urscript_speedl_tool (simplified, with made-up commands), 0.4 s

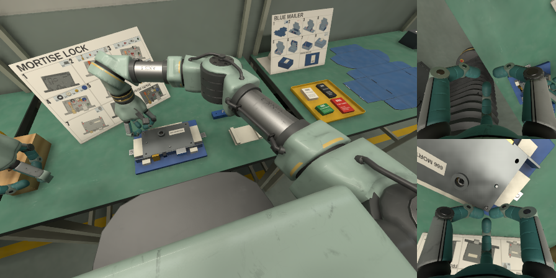R -248 474 372, 0 100 0, -96 0 -29, 11, tips 0 -14 132, 12 7 132, -12 7 133. L -405 367 141, 0 100 0, -33 0 94, 25, tips 0 21 132, 18 -10 133, -18 -10 133. Base. Camera 537, 0 82 57, 100 0 0

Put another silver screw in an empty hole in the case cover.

right: speedl(in_tool([0.000, -0.007, -0.009, 0.00, 0.00, 0.00]), a=5)
right: rq_move(230)
right: set_thumb([0.000, -0.005, 0.002])
right: set_index([0.004, 0.004, 0.003])
right: set_middle([-0.005, 0.003, 0.000])
left: speedl(in_tool([0.000, 0.000, 0.000, 0.00, 0.00, 0.00]), a=5)
left: rq_move(210)
left: set_thumb([0.000, 0.000, 0.000])
left: set_index([0.000, 0.000, 0.000])
left: set_middle([0.000, 0.000, 0.000])
set_base([0.000, 0.000, 0.000])
